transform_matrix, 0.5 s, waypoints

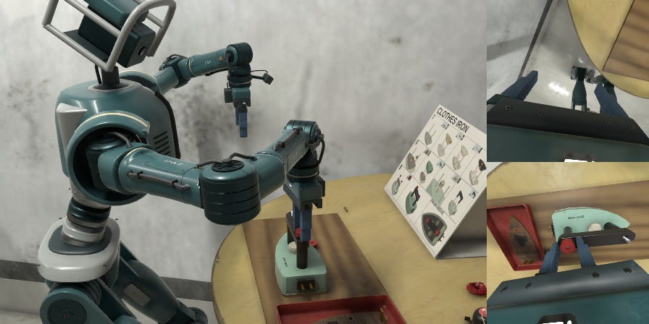R 414 -209 925, 0 0 -100, -13 99 0, 33. L 340 297 1008, 0 1 -100, 0 -100 -1, 110. Base. Camera 203 -1235 1467, 9 93 -35, 99 -10 -4
right matrix: -0.991 -0.133 0.005 0.414 -0.133 0.991 0.003 -0.209 -0.005 0.002 -1.000 0.925; gripper: 0.033
left matrix: 1.000 -0.001 -0.003 0.340 -0.001 -1.000 0.006 0.297 -0.003 -0.006 -1.000 1.008; gripper: 0.110
base: 0.000 0.000 0.000

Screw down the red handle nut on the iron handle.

right matrix: -0.734 -0.679 0.000 0.414 -0.679 0.734 0.002 -0.209 -0.001 0.002 -1.000 0.926; gripper: 0.000
